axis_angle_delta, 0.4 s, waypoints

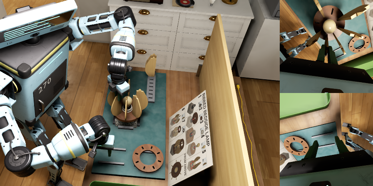R 486 -187 161, 0 2 -100, -93 -36 -1, 56. L 429 77 246, -1 0 -100, 91 -42 0, 10. Base. Camera 860 -719 1282, -25 62 -74, 91 42 5

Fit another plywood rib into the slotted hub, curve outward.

right position: -0.1 0.1 0.0
left position: 0.0 0.0 0.0; rotation: 0.29 -0.02 0.96 0.5; gripper: 1.7
base: 0.0 0.0 0.1
